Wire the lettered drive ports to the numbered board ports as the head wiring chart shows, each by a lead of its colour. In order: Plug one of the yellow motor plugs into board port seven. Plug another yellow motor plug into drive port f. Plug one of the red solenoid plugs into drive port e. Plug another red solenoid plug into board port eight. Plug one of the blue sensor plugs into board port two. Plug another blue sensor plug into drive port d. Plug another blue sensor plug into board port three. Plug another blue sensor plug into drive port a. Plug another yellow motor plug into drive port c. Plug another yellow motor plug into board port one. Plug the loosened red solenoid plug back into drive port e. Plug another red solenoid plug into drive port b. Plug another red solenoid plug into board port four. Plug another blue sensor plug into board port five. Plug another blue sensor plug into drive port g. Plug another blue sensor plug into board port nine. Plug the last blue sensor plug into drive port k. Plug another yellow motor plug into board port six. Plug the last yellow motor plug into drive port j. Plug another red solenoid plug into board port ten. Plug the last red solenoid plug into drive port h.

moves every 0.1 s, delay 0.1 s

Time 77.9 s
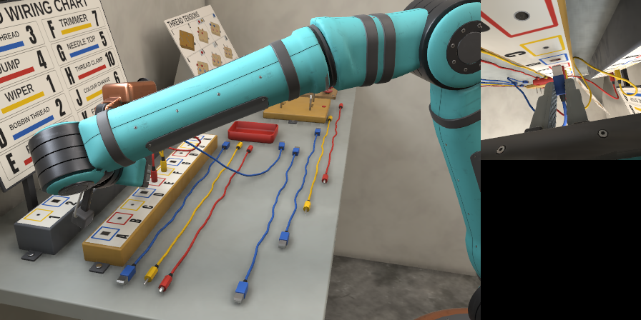C523 R456594448524551583404501527013

R502506501
R502507500
R502508500
R501508500
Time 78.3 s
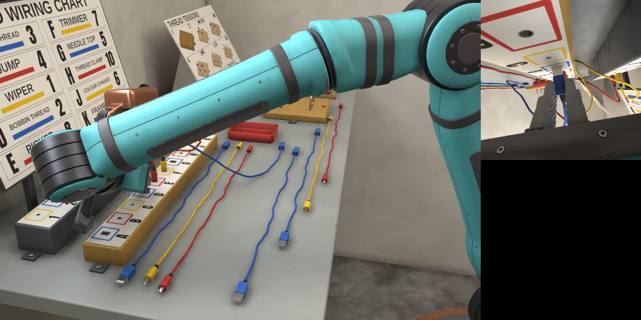C523 R457596448523550583404501527013

R501509500
R501510500
R501510500
R501510500
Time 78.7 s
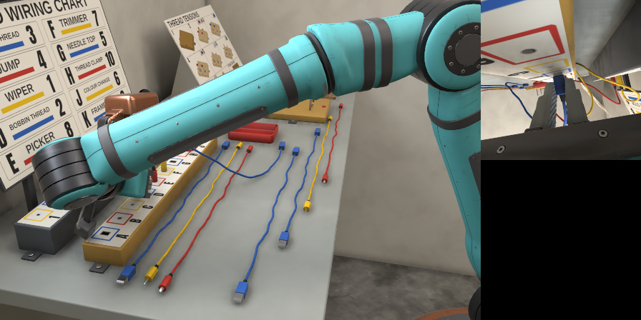C523 R457599448524549584404500527013

R501505500
R501502500
R501498501
hold
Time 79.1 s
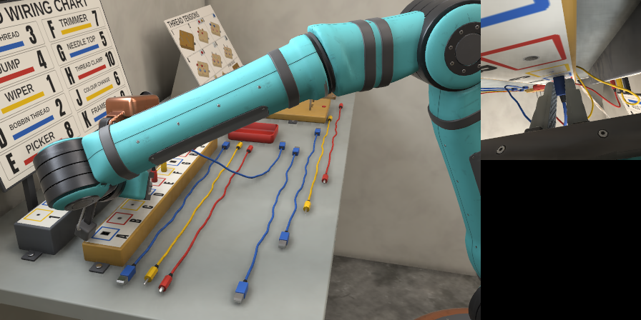C523 R456599448523551583403501526013

hold
hold
R502498501501500500515
hold
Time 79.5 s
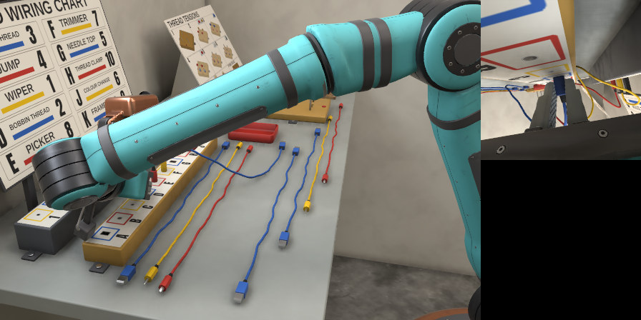C523 R456599448523551583404501527013

hold
hold
hold
R501498500499495500500
